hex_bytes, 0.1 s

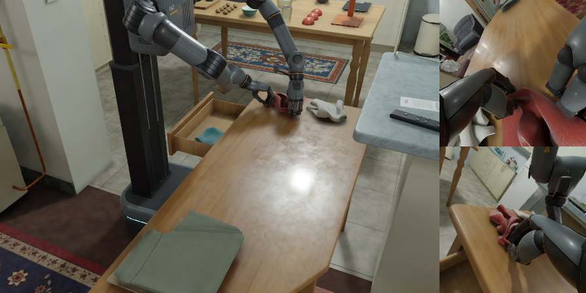R 192 918 1684, 24 97 2, 97 -25 9, 0, tips 18 45 118, 25 61 123, 6 62 122, -14 63 121. L 304 921 1609, 0 100 10, 4 -9 99, 4, tips 17 -42 119, 25 -62 123, 6 -63 123, -14 -64 121. Base. Camera 1657, -1 57 82, 100 1 0

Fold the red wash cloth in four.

80180C8097CA7F07FEFFF7F87E78118008008008008008008027F38007FC8117FF800800800FFF800800800800800800800811800802812800800800800
